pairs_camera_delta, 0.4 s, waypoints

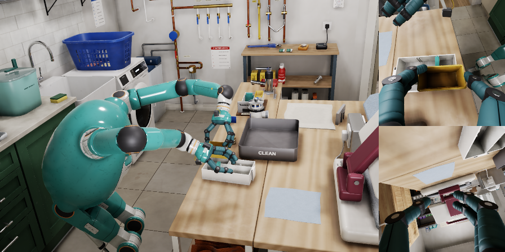R 162 151 1472, 90 43 -4, 33 -61 72, 43, tips 0 -31 145, 12 30 147, -12 29 146. L 124 75 1667, -17 97 -20, -88 -6 47, 78, tips 0 51 146, 12 -36 147, -12 -52 147. Base. Camera 899, -8 -91 -41

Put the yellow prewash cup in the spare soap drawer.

R: position x=+0 y=+0 z=+0 grip=+1 thumb thumb_x=+0 thumb_y=+0 thumb_z=+0 index index_x=+0 index_y=+0 index_z=+0 middle middle_x=+0 middle_y=+0 middle_z=+0 | L: position x=+1 y=+14 z=+7 rotation rx=+0.1 ry=+0.2 rz=-0.3 grip=-14 thumb thumb_x=+0 thumb_y=-12 thumb_z=+0 index index_x=+0 index_y=+0 index_z=+0 middle middle_x=+0 middle_y=+15 middle_z=+0 | base forward=+0 left=+0 turn_left=+0.0
